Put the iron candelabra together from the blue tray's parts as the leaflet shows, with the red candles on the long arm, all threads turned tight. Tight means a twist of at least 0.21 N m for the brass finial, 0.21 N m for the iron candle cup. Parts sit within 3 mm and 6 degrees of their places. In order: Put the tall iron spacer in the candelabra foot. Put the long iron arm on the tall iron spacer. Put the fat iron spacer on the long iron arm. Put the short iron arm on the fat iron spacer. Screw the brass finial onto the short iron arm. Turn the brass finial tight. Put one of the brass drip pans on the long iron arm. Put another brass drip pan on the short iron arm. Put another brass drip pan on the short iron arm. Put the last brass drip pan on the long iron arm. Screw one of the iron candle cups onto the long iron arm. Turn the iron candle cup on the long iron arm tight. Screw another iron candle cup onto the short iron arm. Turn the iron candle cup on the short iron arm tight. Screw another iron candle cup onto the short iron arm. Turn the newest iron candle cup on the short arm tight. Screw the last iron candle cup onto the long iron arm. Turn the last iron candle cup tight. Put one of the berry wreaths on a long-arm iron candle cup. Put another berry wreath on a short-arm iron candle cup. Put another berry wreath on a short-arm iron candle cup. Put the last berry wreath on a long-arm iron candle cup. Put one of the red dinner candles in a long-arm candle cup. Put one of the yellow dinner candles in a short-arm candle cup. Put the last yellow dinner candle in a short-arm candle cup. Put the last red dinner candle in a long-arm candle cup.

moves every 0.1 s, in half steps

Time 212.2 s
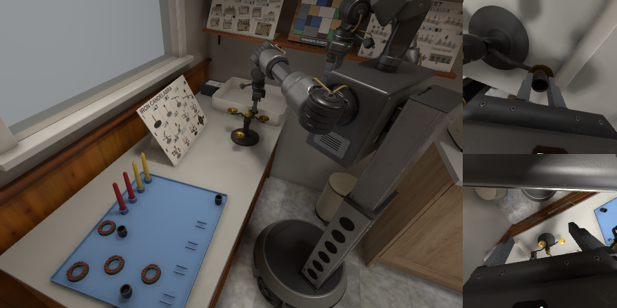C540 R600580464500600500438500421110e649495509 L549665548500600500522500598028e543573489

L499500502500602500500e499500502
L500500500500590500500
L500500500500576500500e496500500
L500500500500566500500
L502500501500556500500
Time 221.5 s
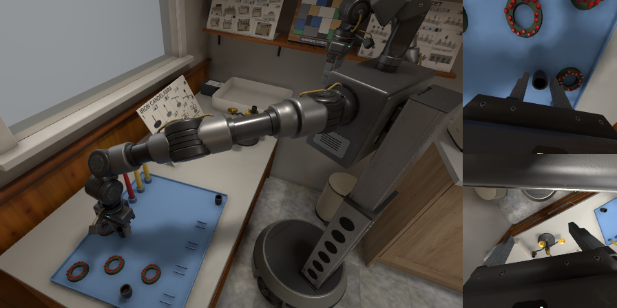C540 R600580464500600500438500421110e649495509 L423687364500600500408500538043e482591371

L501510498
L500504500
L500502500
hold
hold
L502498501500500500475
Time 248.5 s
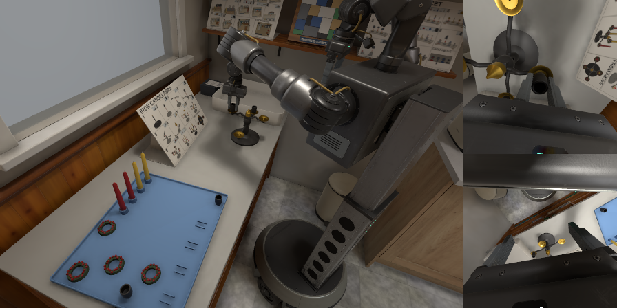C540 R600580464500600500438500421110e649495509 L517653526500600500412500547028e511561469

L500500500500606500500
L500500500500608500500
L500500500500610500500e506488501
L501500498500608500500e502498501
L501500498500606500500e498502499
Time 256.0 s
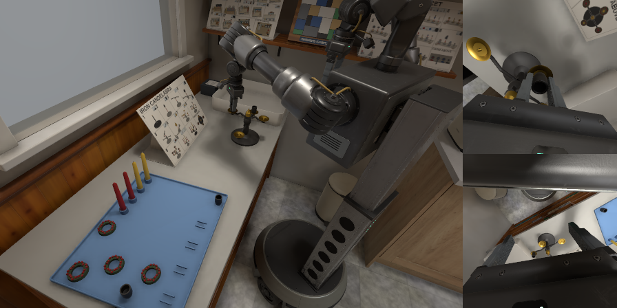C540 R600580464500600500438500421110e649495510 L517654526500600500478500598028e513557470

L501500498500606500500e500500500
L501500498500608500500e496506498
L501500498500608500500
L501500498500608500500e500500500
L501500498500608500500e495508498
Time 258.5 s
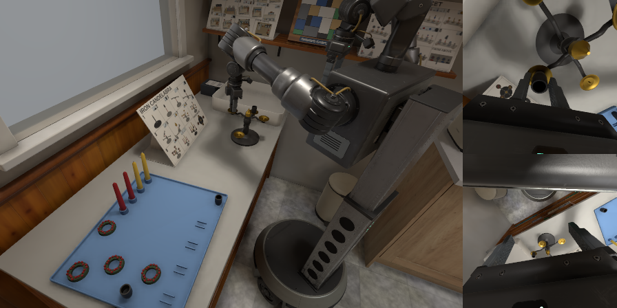C540 R600580464500600500438500421110e649495509 L517654526500600500535500406036e512558469

L502500501500400500500
L500500500500394500500
L500500500500394500500
L500500500500396500500
L500500500500394500500e496508498
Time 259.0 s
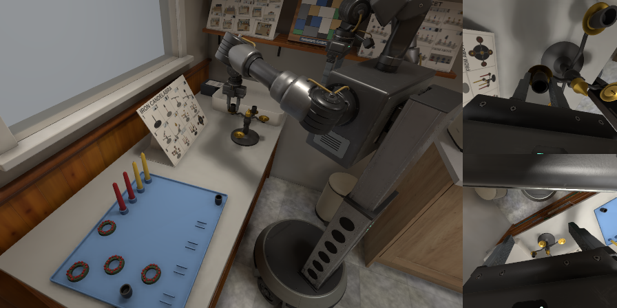C540 R600580464500600500438500421110e649495509 L517654526500600500596500473036e509565469

L501500498500392500500e502494501
L502500501499394502500
L500500500500394500500e501504503
L500500500500396500500e500500500
L500500500500396500500e504492502
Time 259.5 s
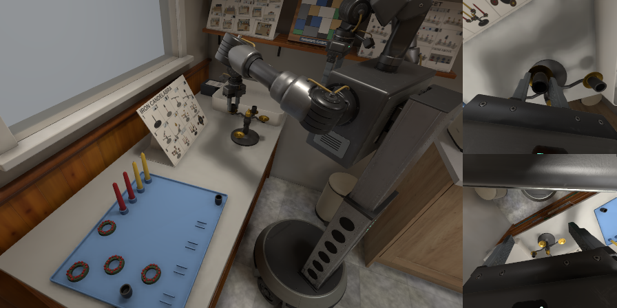C540 R600580464500600500438500421110e649495509 L517654526500600500577500564036e509565469

L501500498500394500500
L501498498500392500500e500500500
L500500500500392500500e502496501
L500500500500394500500e500500500
L500500500500394500500e500502500
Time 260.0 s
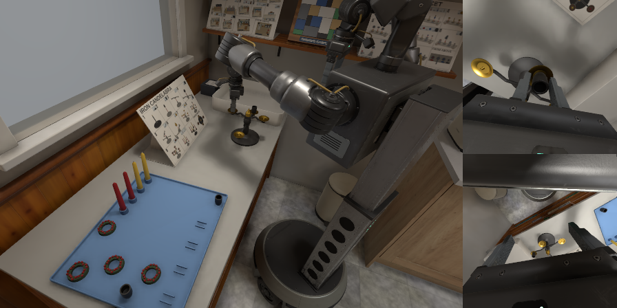C540 R600580464500600500438500421110e649495509 L517654526500600500490500600036e509565469

L500500500500392500500e500502500
L500498500500394500500e502496501
L501500498500392500500e500500500
L500500500500392500500e500500500
L500500500500394500500e500502500
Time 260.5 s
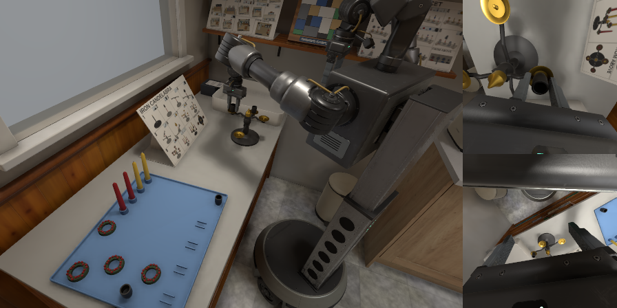C540 R600580464500600500438500421110e649495509 L517654526500600500412500547036e509565469

L500500500500396500500e500500500
L501500498500412500500
L500500500500430500482e502496501
L500500500501452498500
L502498501500472500500
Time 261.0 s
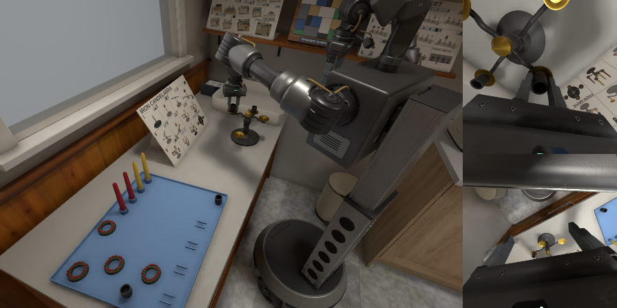C540 R600580464500600500438500421110e649495509 L517654526500600500403500477029e509565469

L498498499500496500500
L498498499500518500500
L500498500500542500500e506482501
L500498500500564500500
L500498500500588500500
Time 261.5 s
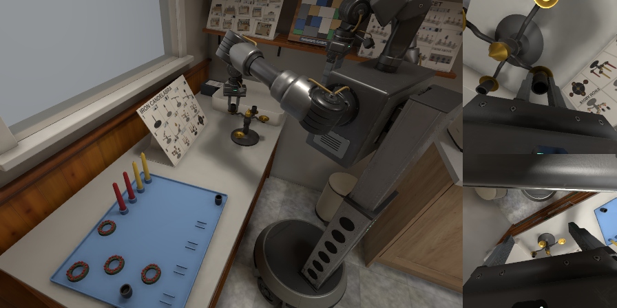C540 R600580464500600500438500421110e649495509 L517654526500600500400500500028e510562469

L500498500500604500500
L500498500500610500500
L500498500500612500500
L500498500500610500500
L500498500500610500500e504494502
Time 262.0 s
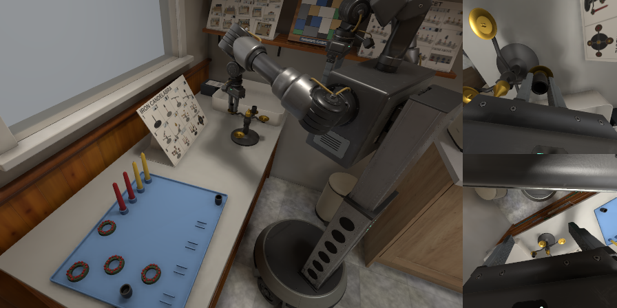C540 R600580464500600500438500421110e649495509 L517654526500600500444500583028e513557470

L501498498500612500500
L501498498500612500500e498500499
L501498498500612500500e496504498
L501498498500606500500
L501498498500596500500e500500500
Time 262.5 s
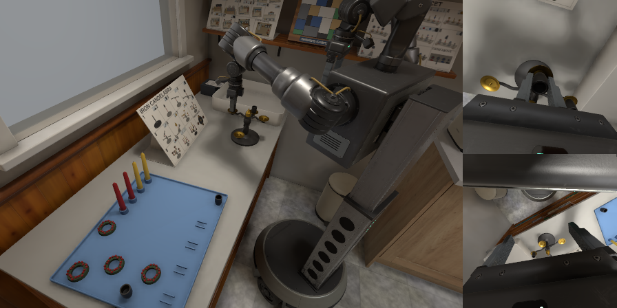C540 R600580464500600500438500421110e649495509 L517654526500600500540500592029e513557470

L501500498500584500500
L501500498500570500500e495506498
L499500497500560500500
L498500499500546500500
L498500499500534500500
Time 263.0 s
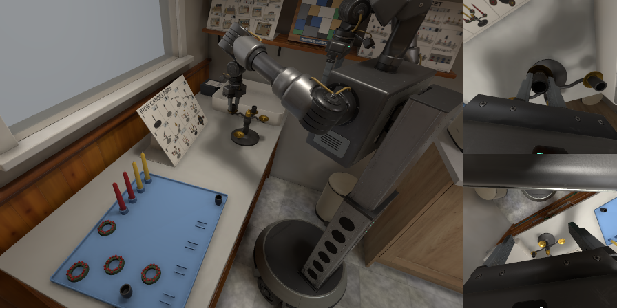C540 R600580464500600500438500421110e649495510 L517654526500600500585500553028e512557470

L499500497500518500500
hold
hold
L501500498500522500500e496506498
L501500498500540500500
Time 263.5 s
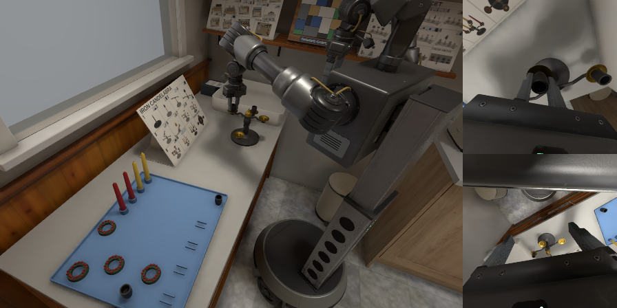C540 R600580464500600500438500421110e649495510 L517654526500600500591500542028e512557469

L498500499500536500500
L498500499500522500500
L500500500500510500500
hold
hold
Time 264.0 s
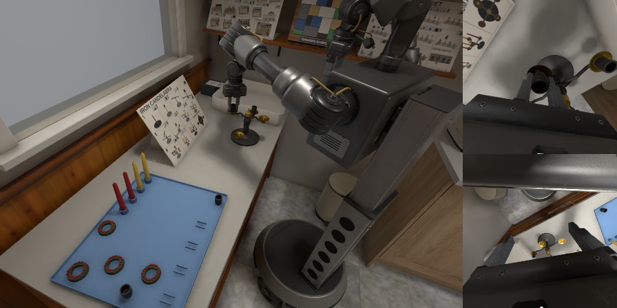C540 R600580464500600500438500421110e649495509 L517654526500600500597500526029e513557470

L498500499500502500515
hold
hold
hold
hold
hold
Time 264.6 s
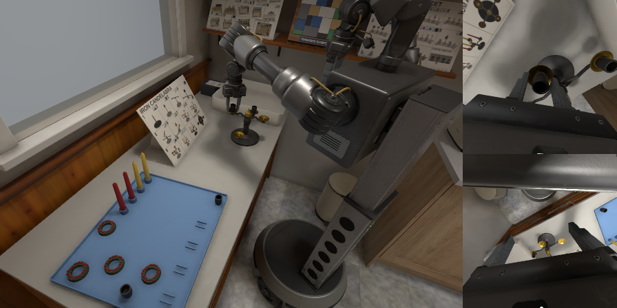C540 R600580464500600500438500421110e649495509 L517654526500600500597500525044e513557470

L503488499
L501470498502502501500
L497452497504504502500
L493440490506506501500
L487434476506506501500
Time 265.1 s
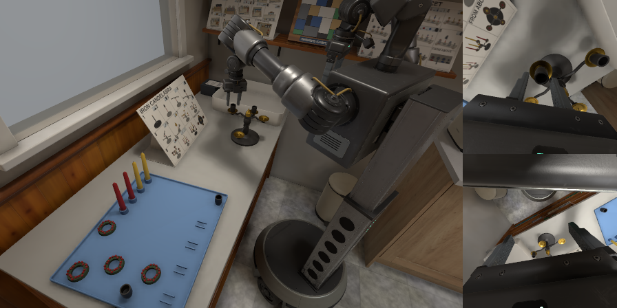C540 R600580464500600500438500421110e649495510 L516645525499600503597500522044e511550466

L478436457508508501500
L467452437508510501500
L454470418510510502500
L448492406511510500500
L446508401511512500500
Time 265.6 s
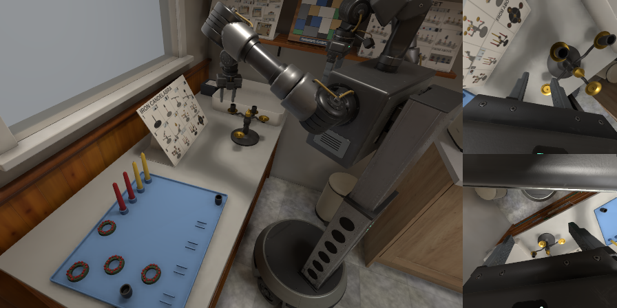C540 R600580464500600500438500421110e649495510 L507635508498599512599500514044e498541444

L448522402511512500500e430534383
L449530404511510500500e437546382
L454536402511510500500
L463538402511512500500e458550378
L473538400511512500500e465562372
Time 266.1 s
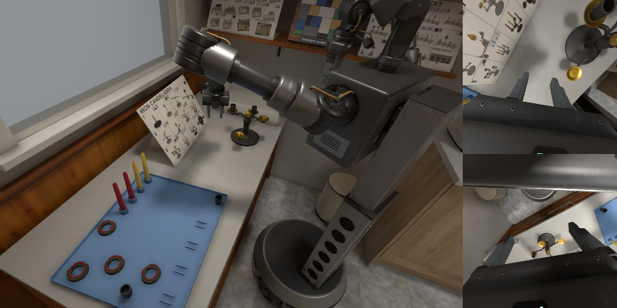C540 R600580464500600500438500421110e649495510 L494642482499598522600500504044e482552412

L482540395511512500500e477566367
L490540395509510500500e489570363
L498540394509510500500e503574363
L505540397511512500500e518566363
L510540395512512499500e534560362
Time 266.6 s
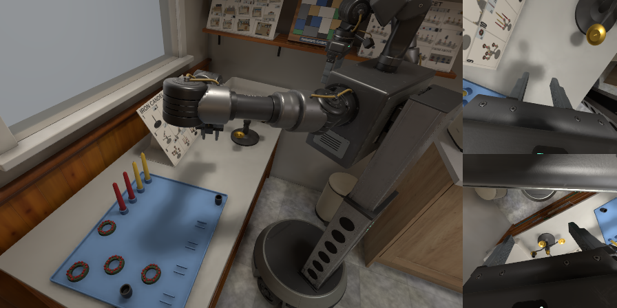C540 R600580464500600500438500421110e649495510 L492653455502595531600500493044e481570375

L517540394512512499500
L520538397512510499500
L524538394510510498500
L525538395510512498500e589554376
L529538397510512498500e598540386
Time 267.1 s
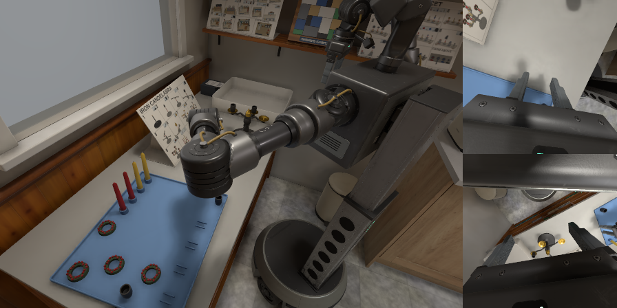C540 R600580464500600500438500421110e649495510 L497663427507591541599500483044e498586340

L530540399510512498500e606538396
L527540411510510498500e599532417
L523540425510508498500e581522442
L516540446505508498500e554512463
L509534471503506499500
